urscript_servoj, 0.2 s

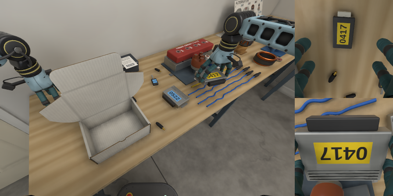R joints 114 39 -121 65 113 -85 -85, 583 -308 127, 0 0 -100, -27 96 0, 112, tips 19 -67 130, 19 65 131, -19 65 131, -19 -67 130. L joints 126 73 -124 103 -80 89 61, 450 377 114, 0 0 -100, 83 56 0, 86, tips 19 51 131, 19 -51 131, -19 -51 131, -19 51 131. Torso joints 600. Base. Head 0 50. Camera 132 0 496, 64 0 -77, 0 -100 0
servoj([1.9821, 0.6721, -2.1053, 1.1311, 1.9717, -1.4775, -1.4886]) # right
rq_move(0) # right
set_thumb([0.019, -0.067, 0.130]) # right
set_index([0.019, 0.065, 0.131]) # right
set_middle([-0.019, 0.065, 0.131]) # right
set_ring([-0.019, -0.067, 0.130]) # right
servoj([2.2026, 1.2722, -2.1588, 1.8021, -1.3997, 1.5476, 1.0680]) # left
rq_move(58) # left
set_thumb([0.019, 0.051, 0.131]) # left
set_index([0.019, -0.051, 0.131]) # left
set_middle([-0.019, -0.051, 0.131]) # left
set_ring([-0.019, 0.051, 0.131]) # left
set_torso([0.600])
set_base([0.000, 0.000, 0.0000])
set_head([-0.0001, 0.8720])

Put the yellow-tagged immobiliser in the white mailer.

servoj([2.0064, 0.6885, -2.1006, 1.2286, 1.9603, -1.4616, -1.4201]) # right
rq_move(24) # right
set_thumb([0.019, -0.044, 0.135]) # right
set_index([0.019, 0.028, 0.135]) # right
set_middle([-0.019, 0.028, 0.135]) # right
set_ring([-0.019, -0.028, 0.136]) # right
servoj([2.1681, 1.2802, -2.1732, 1.8126, -1.4225, 1.5042, 1.0530]) # left
rq_move(78) # left
set_thumb([0.019, 0.047, 0.131]) # left
set_index([0.019, -0.046, 0.131]) # left
set_middle([-0.019, -0.046, 0.131]) # left
set_ring([-0.019, 0.046, 0.131]) # left
set_base([0.000, 0.000, 0.0001])
